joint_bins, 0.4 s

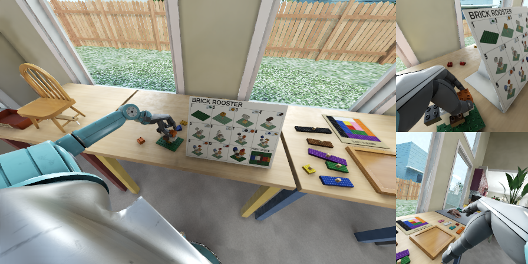R joints 31 13 13 128 -6 -78 41, 571 -393 313, 70 1 -71, 51 -70 50, 96, tips 15 -12 123, 21 106 124, 4 106 125. L joints -7 57 15 98 86 -49 8, 460 431 94, 8 -53 -84, -99 -15 0, 15, tips 16 -25 124, 16 -66 125, 7 -45 62. Torso joints 250. Base. Head 36 46. Camera 156 47 584, 56 41 -72, 59 -81 0

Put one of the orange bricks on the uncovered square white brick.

128 128 128 128 128 128 128 255 128 128 128 128 128 128 128 128 128 131 127 124 125 128 128 122 1 128 128 128 128 128 128 128 128 128 128 128 128 128 128 128
